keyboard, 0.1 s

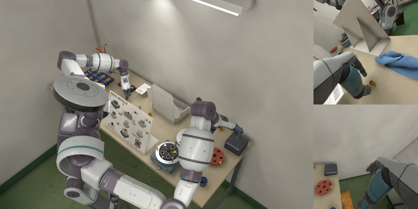R 278 1112 837, 0 100 0, 100 0 7, 119, tips 21 -14 152, 30 130 154, 6 130 155. L -313 1580 1619, 0 100 -1, -33 1 94, 18, tips 21 -31 153, 23 -85 154, 9 -55 92. Base. Camera 2440, -3 72 69, 100 4 0

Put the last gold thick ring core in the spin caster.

L> f1 x1
